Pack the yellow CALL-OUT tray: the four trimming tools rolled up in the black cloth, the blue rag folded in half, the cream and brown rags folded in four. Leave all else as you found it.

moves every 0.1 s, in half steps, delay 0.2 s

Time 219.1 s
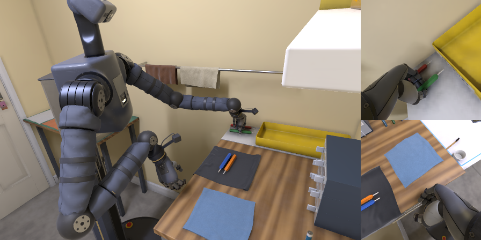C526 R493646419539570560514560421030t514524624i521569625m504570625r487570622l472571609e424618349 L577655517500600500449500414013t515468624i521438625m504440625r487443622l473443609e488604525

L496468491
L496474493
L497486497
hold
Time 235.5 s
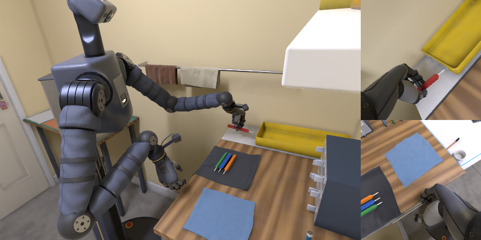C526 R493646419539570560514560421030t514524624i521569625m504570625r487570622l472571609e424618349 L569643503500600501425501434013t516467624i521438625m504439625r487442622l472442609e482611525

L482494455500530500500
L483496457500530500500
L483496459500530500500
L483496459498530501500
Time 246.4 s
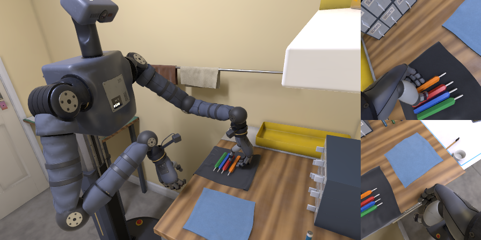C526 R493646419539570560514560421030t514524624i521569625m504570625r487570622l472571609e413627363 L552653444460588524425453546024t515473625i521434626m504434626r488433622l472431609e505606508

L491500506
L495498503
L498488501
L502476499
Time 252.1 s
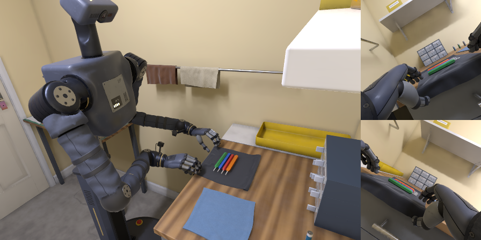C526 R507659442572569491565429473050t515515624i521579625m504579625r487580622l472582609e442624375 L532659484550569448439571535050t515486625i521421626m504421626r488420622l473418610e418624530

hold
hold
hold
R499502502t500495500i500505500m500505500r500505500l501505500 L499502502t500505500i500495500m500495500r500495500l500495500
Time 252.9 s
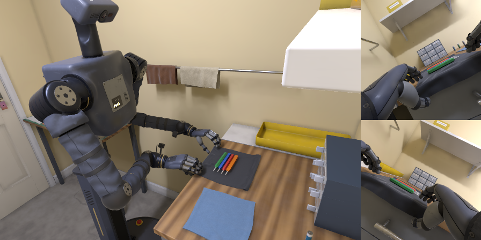C526 R507660442573568490564428473057t515511624i521583625m504583625r487584622l473586609e442625377 L532660484551568448440572535057t515489625i521417626m504417626r488417622l473414610e419625528

R507514494495502483500t500496500 L509514496490498486500
R511510493 L513510493494498491500m500498499e515510478
R516504492 L516504490e517504502
R520500489 L518502489e518502512
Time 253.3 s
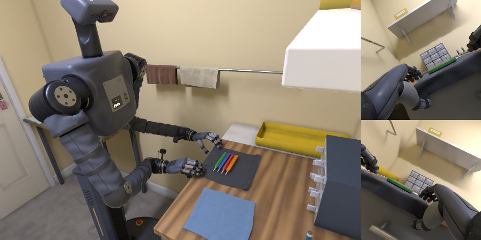C526 R509663441580559486554420474065t515507624i521587625m504587625r487587622l473590609e442626380 L534663483558558444447580528065t515493625i521414626m504413626r487412622l473411609e421628518

R518500489 L518500489e517502510
R512496491 L513496493e510502508
R505492495 L503492497e502500506
R500490500 L500490500e499498511
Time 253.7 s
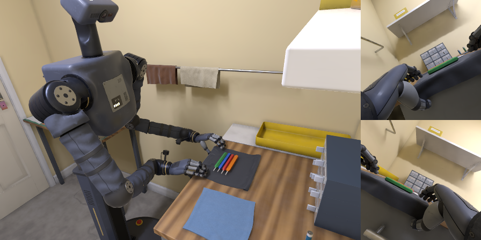C526 R513663439580559486554420474066t515506624i521587625m504587625r487588622l473590609e443625379 L538663481559558444447580528066t515494625i521413626m504413625r487412622l473410609e424629519

R500490500 L498490501e498496515
R496492501 L495492503e494494518
R491492504 L491494504e492492519
R487492507 L489492507
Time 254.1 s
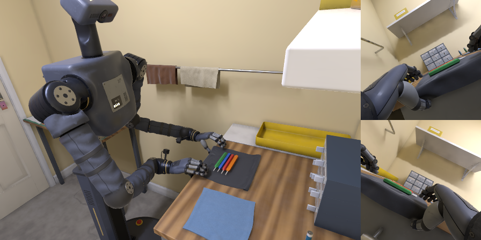C526 R513661438580559486554420474066t515506624i521587625m504587625r487588622l473590609e444625378 L538661481559558444447580528066t515494625i521413626m504413625r487412622l473410609e424629521

R487492507 L487490507
R487490507 L487488507
R489488507e487506499 L491488504
R491486504e481508499 L491486504
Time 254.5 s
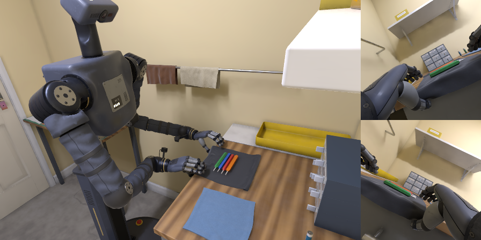C526 R511659440580559486554420474066t515506624i521587625m504587625r487588622l473590609e443625378 L535659482559558444447580528066t515494625i521413626m504413625r487412622l473410609e422627524

R491486504e483506498 L491486506
R491484504e492504500 L493484504
R493486504 L495486503
R497484503 L495486503
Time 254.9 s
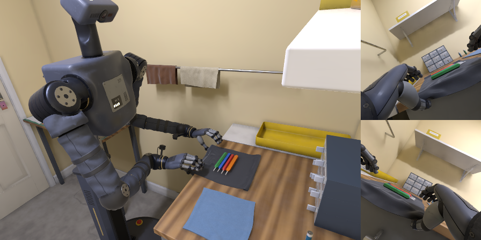C526 R509656441580559486554420474066t515506624i521587625m504587625r487588622l473590609e440626378 L533656484559558444447580528066t515494625i521413626m504413625r487412622l473410609e420626526

R497486503 L495486503
R496490501 L496490501
R498496501
hold
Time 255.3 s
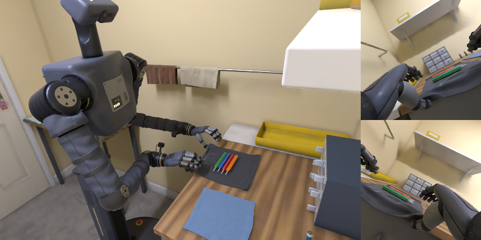C526 R508653442580559486554420474066t515506624i521587625m504587625r487588622l473590609e440626378 L532653484559558444447580528066t515494625i521413626m504413625r487412622l473410609e418625528

hold
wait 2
R498502501t500502500i500498500m500498500r500499500 Lm500502500r500501500l500502501
R498504501t500506500i500497500m500499500r500494500l500493500 L498502501t500499500m500501500r500506500l500506501
R496504501t501515499i500492500m501496499r500493500 L498504501t500489500i499505500m500503500
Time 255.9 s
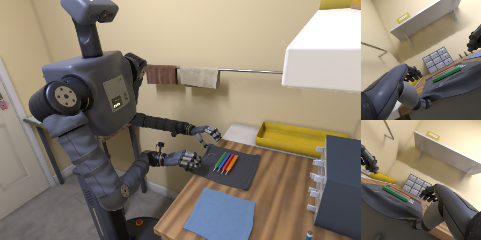C526 R507653442580559486554420474066t515506624i521587625m504587625r487588622l473590609e440626378 L532653484559558444447580528066t515494625i521413626m504413625r487412622l473410609e418625528

R496504501t500505500i500494500m500495500l500497500 L497504503t500497499i500504499m500505500
Rm500495500l500499500 L497504503t500498499r500503500l500502499
R499502502t500503500i500498500m500499500r500496500l500495500 L496504501t500497500i500505500m500505500r500505500l500503499
R497504503t501514499i500493500m500498500r500496500 Li500505500m500505500l500503500
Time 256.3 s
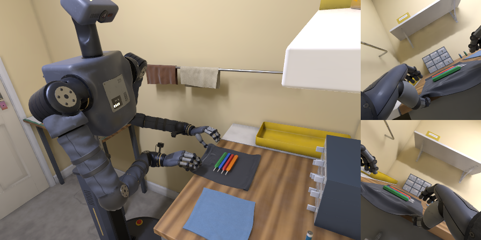C526 R507653442580559486554420474050t516517624i521580625m504583625r487581622l473583609e439626378 L532653485559558444447580528056t515488625i521417625m504416625r488417622l473416610e417625527

R496504501t500504500i500495500m500495500r500495500 L498502501t500495500i500505500m500505500r500505500l500504500
R498502501l500498500 L496504501t500496500i500504500m500505500
R498502501t499498500i500498500m500495500r500496500l500496500e488504503 L496504501t500496500i500504500m500505500r500505500l500505500
R496504501t499500500i500498500m500495500 L498504501t500496500i500504500
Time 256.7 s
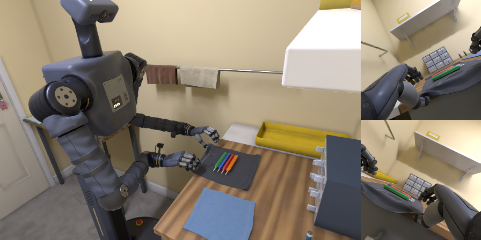C526 R506654442580559486554420474038t516524624i521575625m504579625r487577622l473578609e439627378 L531654485559558444447580528047t515485625i521422625m504422625r488423622l473420609e417625527

R496504501t500504500i500498500m500499500r500496500l500496500 L499502502t500496500i500504500m500505500r500505500l500505500
R498504501t500501500i500497500m500498500 L499502502t500496500i500504500
R499504502t500502500i500498500r500495500l500495500 L496504501t500496500i500504500m500505500r500504500l500505500
R499504502t501511498i500494499m500496499 L496504501t500495500i500504500
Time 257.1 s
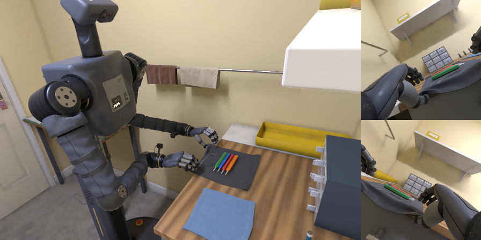C526 R506655442580559486554420474036t515522624i521572625m504573625r487572622l473574609e437627379 L531655485559558444447580528037t515480624i521427625m504428625r488428622l473426609e417625526

R496502501t500503500i500496500m500496500r500495500l500495500 L496504501t500495500i500504500m500505500r500505500l500505500
R496502501t500502501i500496501m500496501 Lt500495500i500504500m500503500l500503500
R498504501t499500502i500497501m500496501r500495500l500496500 L499504502t500495499i500501500m500501500r500505500l500505500
R498504501t500502500i500495500m500495500l500497500 L499504502t501487497i500506499m500503499r500505500l500505500
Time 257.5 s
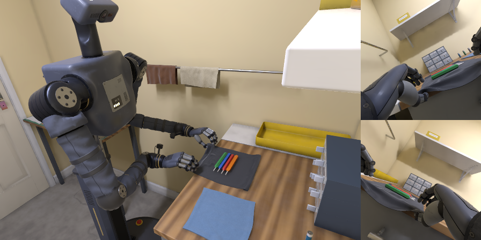C526 R505656443580559486554420474025t516529623i521567625m504570625r487567622l473569609e437628379 L530656485559558444447580528027t516475625i521432625m504434625r488433622l473431609e416625526

R496504501t500505500i500494500m500494500r500495500l500495500 L498504501t499496500i500504500m500505500
Rt500505500m500495500 L496502501t499499501l500502500
R496502501t500504500i500495500m500495500r500496500l500495500 L496502501t499501502i500503501m500504501r500504499l500504500
R497504503t500505500m500495500 L498502501t500497500i500504500m500504500l500503500
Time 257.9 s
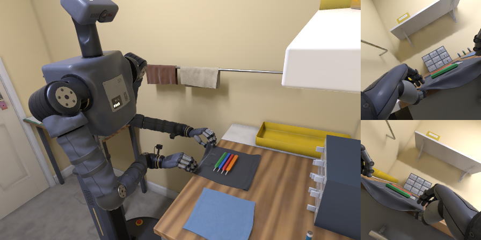C526 R505657443580559486554420474018t515530624i521562626m504564625r487562622l472564609e436628380 L530657486559558444447580528012t516465623i521438625m504438625r488439622l473437609e416625525

Rt500506498i500495498m500498499r500494499l500494500 L498504501t500495500i500505500m500505500r500506500l500505500
R498504501t500503500i500496500m500497500l500496500 L499504502t500494500i500505500m500506500l500505500
Rt500504500i500496500m500495500r500494500l500494500 Li500505500m500505500r500505500l500505500
R498502501i500496500r500495500l500494500 L498502501t500495500i500505500m500506500r500506500l500505500
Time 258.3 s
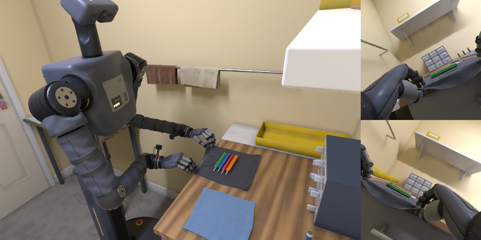C526 R504657443580559486554420474006t515536624i521556625m504558625r487557622l472558609e436628380 L529657486559558444447580528007t515464624i521442625m504443625r488443621l472441609e416625525

Rt500504500i500494500m500495500r500495500l500494500 Lt500494500i500506500m500506500r500505500l500505500
Rt500504500m500495500r500495500 Lt500494500i500506500m500505500r500505500l500505500
Rt500506500i500495499m500495500 Lt500493499i500507498
Rt500507500i500495499m500495500 Lt501486495i499509497m501505497
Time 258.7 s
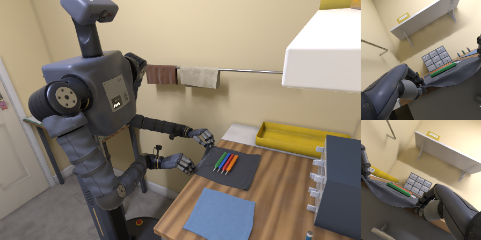C526 R504658443580559486554420474000t515539625i521552626m504553625r487550622l472551610e436628380 L529658486559558444447580528000t515460625i521447626m504450626r487450622l472448609e415625525

Lt502473490i498515494m501508496
Rt501515495i499491497m501495498 Lt504464484i497519491m501510494
Rt503528489i498485493m501491495
Rt504536484i497481491m501489494
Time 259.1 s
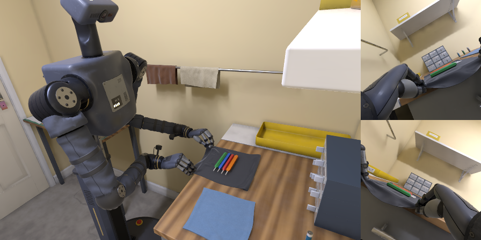C526 R504658444580559486554420474000t515539626i522551626m504549627r487547622l472549610e436628380 L529658486559558444447580528000t515460626i522449626m504451626r487453622l472451609e415625525

Lt504468485
Ri494485493 Li496519491
Ri496483492
Ri497482492
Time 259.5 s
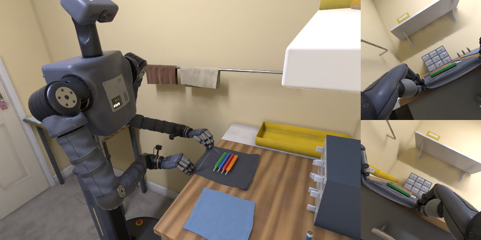C526 R504658444580559486554420474000t513544625i523549625m502549626r487546622l472549610e436628380 L529658486559558444447580528000t514457625i523449626m502452626r487453622l472451609e415625525

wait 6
Le498506476
Le497512455
Le498514447
R499494498501500502500 L502492499501500504500e499506471
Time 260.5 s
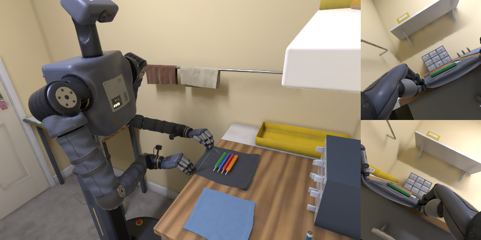C526 R504658444580559486554420474000t512544625i521550625m502549626r487546622l472549610e436628380 L529658486559558444447580528000t514457625i523448626m502452626r487453622l472451609e415625523

R503476495503498512500 L506476498507502513500e497492530
R506464492506496521500 L510464499513504517500e501480576
R510460491508496523500 L512462497515504519500
R512464491508498523500 L513464495515504519500
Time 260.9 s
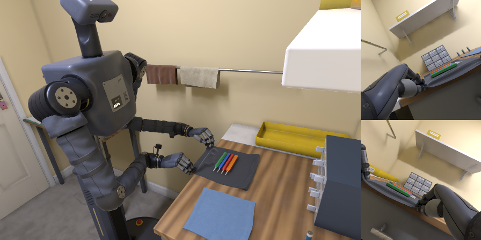C526 R504656443578562487557423473000t512544625i521550625m502549626r487546622l472549610e436628379 L529656486556562445444577530000t514456625i523448626m502452626r487453622l472451609e415626519

R514468490506498523500 L514468492515502519500
R516472490506496523500 L514470490515502519500
R520474489506496523500 L517470487513504517500
R522476488506496523500e521486484 L521472486513504519500
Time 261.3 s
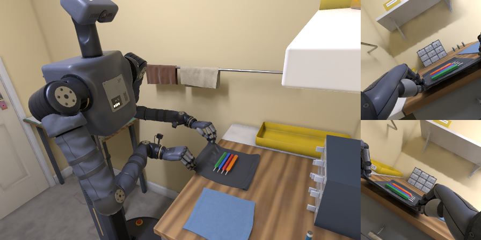C526 R506648441565575493571436471000t512544625i521550626m502549626r487546622l472549610e437626373 L531649485544576452435564540000t514456625i523448626m502452626r487453622l472451609e421619542

R521478486506496523500e523486486 L522478488516502521500
R523480486506498523500e522488488 L522482488516502521500
R522482488506498523500 L524484488515502519500
R522484490506496523500 L524486488515504519500
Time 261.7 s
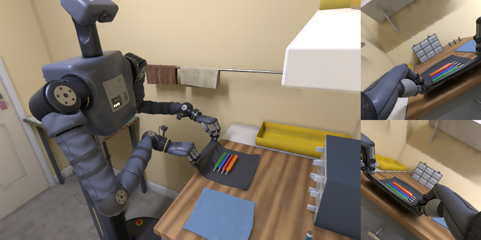C526 R510644439551586499582451471000t512544625i521550626m502549627r487546622l472549610e441623369 L535643483531586460428549548000t514456625i523448626m502452626r487453622l472451609e431619547

R524488488506496523500 L522488488515504519500
R520490489505498519500 L520490489512502515500
R509494494505498511500 L511494493508502508500
hold
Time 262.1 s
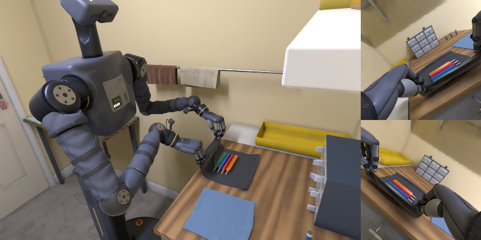C526 R514641437535594504590468471000t512544625i521550626m502549627r487546622l472549610e446621368 L540641480518594469423532555000t514456625i523448626m502452626r487453622l472451609e445621545

L498498501500500500500
hold
L500500500
hold
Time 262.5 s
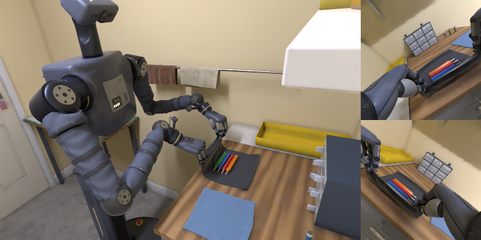C526 R515640436530595506592473471000t512544625i521550626m502549627r487546622l472549610e446620367 L541640480514595473422527557000t514456625i523448626m502452626r487453622l472451609e449621544

R501502498
L500500500
hold
hold
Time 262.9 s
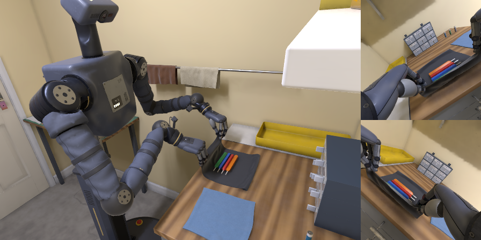C526 R516640436530595506592473471000t512544625i521550626m501549627r487546622l472549610e446620367 L541640480514595472422528556000t514456625i523448626m502452626r487453622l472451609e449621544

R511496493503500510500 L511496493506502509500
R521492486505498519500 L521494486513502517500
R527494485506496523500 L528494487515502519500
R528498487507496525500e528480495 L527496485515504519500
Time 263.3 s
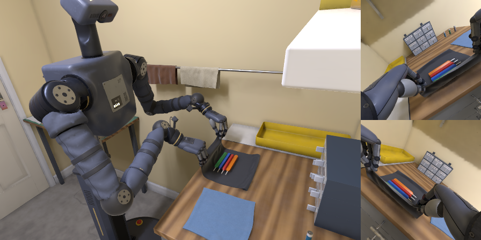C526 R516640435528596507592475471000t512544625i521550626m501549627r487546622l472549610e447620367 L541640479511596474422525557000t514456625i523448626m502452626r487453622l472451609e452621544

R524498488507496525500 L523498486515504519500
R523498486506496523500 L524500488515504519500
R523502486506498523500 L523502486515504519500
R525504485506498523500 L525504485515504519500
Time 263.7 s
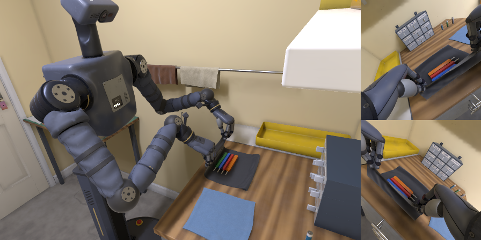C526 R521639433509599512596494473000t512544625i521550626m501550627r487546622l472549610e452616366 L547639476496599485421506561000t514455625i523448626m502452626r487453622l472451609e468619541

R525508485506496523500 L525506485515504519500
R525508485506496523500 L523508486515502519500
R523508486506496523500 L523508486515502519500
R521510486506496523500 L523508486515504519500
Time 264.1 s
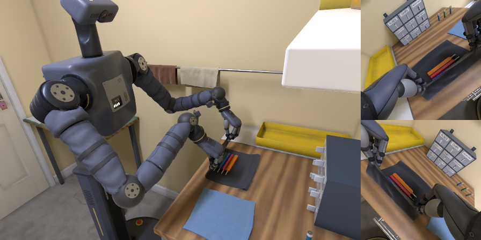C526 R526640430491598517596513476000t512544625i521551626m501550627r487546622l472549610e457613367 L551640474481598497423487563000t514455625i523448626m502452626r487453622l472451609e482616535

R522512488506498523500 L521510486515504519500
R524514488506498523500 L521514486515504519500
R522516488506496523500 L521516486515504519500
R520518489506496523500 L519518487515504517500
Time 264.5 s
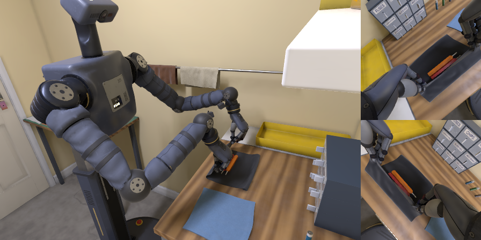C526 R530642428473594521593531479000t512544625i521551626m501550627r487546622l472549610e462610369 L556642471467594509428469562000t514455625i523448626m502451626r487453622l472451609e493612527

R519522487506498523500 L518520489515504517500
R518526489506498523500 L518524489515504519500
R518530491506496523500 L518530489517504518500
R516532492506496521500 L514532490515504517500m503510495
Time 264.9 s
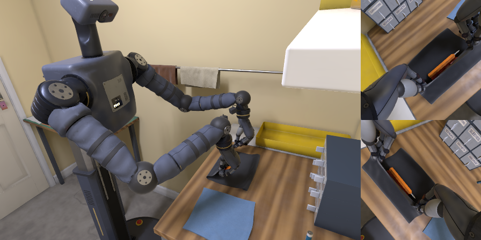C526 R534646425456586525586548484000t512544625i521551626m501550627r487546622l472549610e467606373 L560646469454587520436452560000t514455625i523448626m502451626r487453622l472451609e502608517

R509520494503498512500 L509518494509502510500
hold
R498500499
L497500503
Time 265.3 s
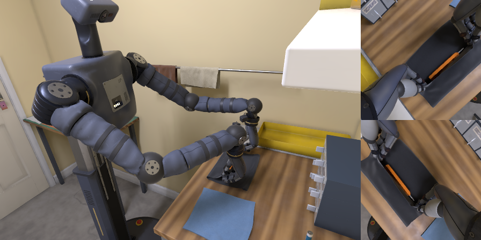C526 R537652424443578527578561488000t512545625i521551626m501550627r487546622l472549610e472602378 L562652467444578529444439556000t514455625i523448626m502451626r487453622l472451609e509603507

hold
hold
hold
R499500498
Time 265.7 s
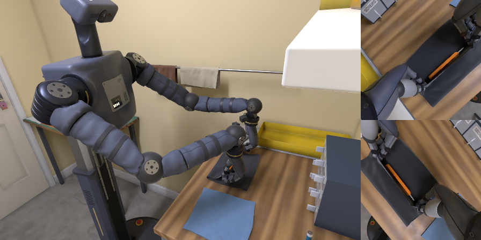C526 R537651424444578527579561488000t512545625i521551626m501550627r487546622l472549610e472602378 L562652467445578529444439556000t514455625i523448626m502451626r487453622l472451609e509603507

hold
L500500500
R503502497 L504502499
R505502497 L505502497
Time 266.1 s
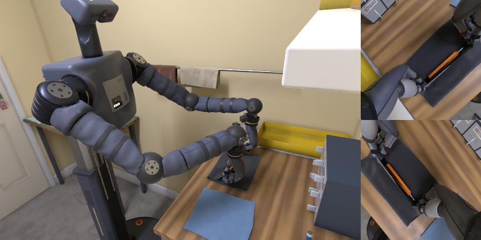C526 R537652424444578527579561488000t512545625i521551626m501550627r487546622l472549610e472602378 L562652467445578529443439556000t514455625i523448626m502451626r487453622l472451609e508603507

R505502497 L505502497
R505502495t506530486m503490494r500501500 L505502497t505470486i496519491
Rt505521491i499488494m503494495r500503500l500502500 Lt503480491i497513494m503505496r500497500l500497500
R501500498t504507497i500495498m503498497r500504500l500504500 L502498499t502494497i498506497m502502498r500496500l500496500
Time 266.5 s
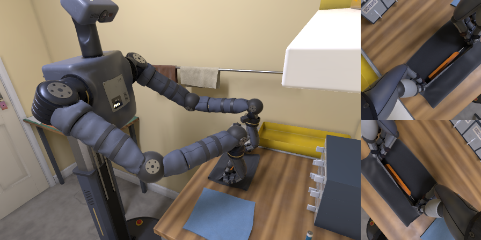C526 R538652423444578527578561488000t512545625i521551626m501550627r487546622l472549610e473602379 L563652466445578529444439555000t514455625i523448626m502451626r487453622l472451609e509602506

R502498499t503490500i499507500m501508499r500509500l500509500 L502496499t501510500i498494500m501491500r500491500l500487501
Rt502494500i498502499m501502498r500506500l500505500 Lt501507500i498499499m501496499r500494500l500495500
R500498500t502487500i498509499m501509499r501508500l500508500 L502498499t501514500i498493499m501489499r500492499l500492500
R501498498t501491500m501507500r500507500l500506500 L504498499t500509500m501493500r500493500l501495499
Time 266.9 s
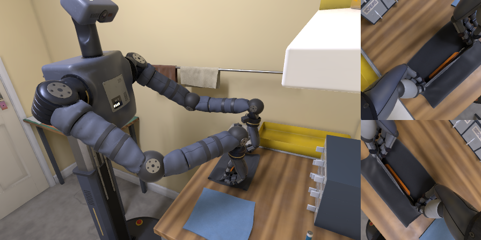C526 R539652423444578527578561488000t513543624i522553626m503554626r487551622l472554609e473601379 L564652466445578530443439556000t515456624i522445626m503448626r487448622l472445610e509602506

R507498494t500494500i500505500m500505500r500506500l500506500 L507498496t500505500i500495500m500495500
R510498491l500504500 L513500493r500497501l500497500
R512498491i501500500 L515500494
R513500488 L515498494r500499500
